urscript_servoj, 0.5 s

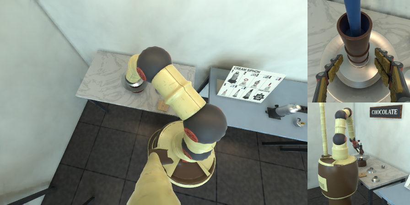R joints -38 19 52 81 -107 18 -47, 620 361 214, 60 9 -79, 15 -99 0, 80. Torso joints 324. Camera 36 197 1068, 36 -1 -93, -1 -100 0
servoj([-0.6711, 0.3300, 0.9048, 1.4076, -1.8726, 0.3224, -0.8277])
rq_move(101)
set_torso([0.324])

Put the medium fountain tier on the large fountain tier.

servoj([-0.6360, 0.0974, 1.0542, 1.5578, -1.9971, 0.3519, -0.6651])
rq_move(31)
